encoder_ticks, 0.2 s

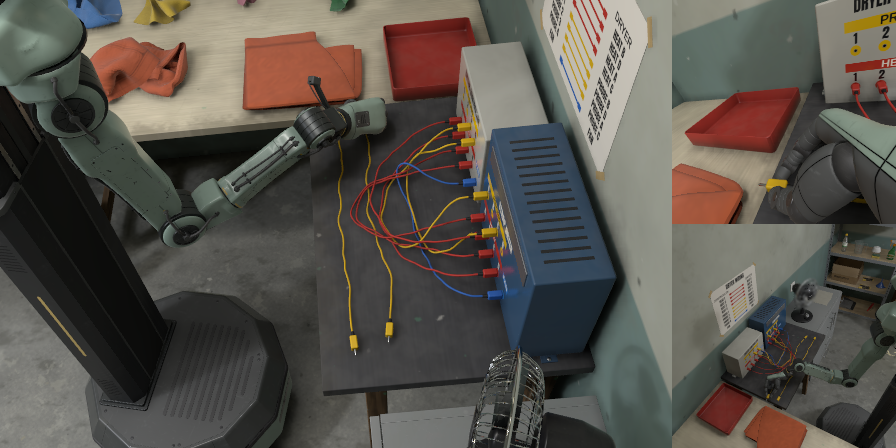R joints -36 7 106 24 -62 37, 482 454 17, -22 71 -67, 96 27 -3, 0, tips 20 42 147, 22 69 149, 9 53 77, -13 50 70. Torso joints 592. Base. Camera 713 -761 1222, -16 58 -80, 98 17 -7
1640,2132,3256,2320,1344,2466,0,20,42,147,22,69,149,9,53,77,-13,50,70,592,0,0,2048

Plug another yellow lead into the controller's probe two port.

1636,2144,3293,2298,1304,2501,0,20,51,145,23,60,147,9,54,75,-13,50,68,592,0,0,2048
